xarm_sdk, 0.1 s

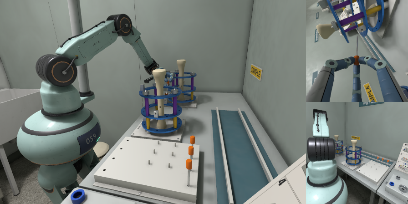R 371 339 150, 61 -77 -20, 53 58 -61, 10, tips 0 -14 145, 11 6 145, -10 5 145. Base. Camera 560 -535 349, -29 90 -33, 96 29 -6
arm.set_servo_cartesian([370.8, 339.4, 149.7, -108.0, 50.0, -155.4])
arm.set_gripper_position(58)
arm.move_thumb(0.0, -14.2, 145.4)
arm.move_index(11.2, 6.1, 145.5)
arm.move_middle(-10.5, 5.1, 145.1)
base.move(0.0, 0.0, 0.0)

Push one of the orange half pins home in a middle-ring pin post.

arm.set_servo_cartesian([363.0, 340.9, 111.4, -96.3, 39.2, -143.1])
arm.set_gripper_position(0)
arm.move_thumb(0.0, -4.0, 140.4)
arm.move_index(1.1, -2.5, 138.6)
arm.move_middle(-2.2, -0.6, 140.2)
base.move(0.0, 0.1, 0.0)
